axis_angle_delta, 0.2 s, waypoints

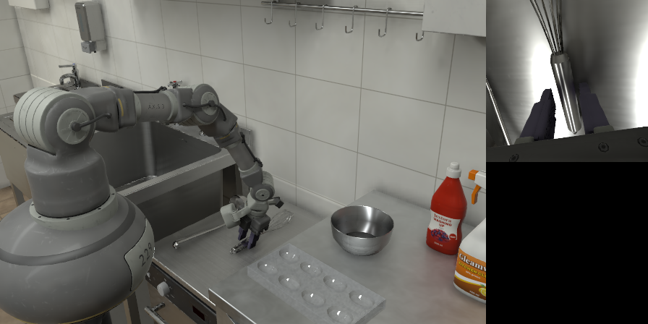R 314 459 744, -25 18 -95, 73 -61 -31, 33. Camera 475 -784 1586, -12 90 -42, 99 10 -5

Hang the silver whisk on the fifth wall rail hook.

position: 1.9 2.2 -0.3; rotation: 0.58 0.09 -0.81 0.1
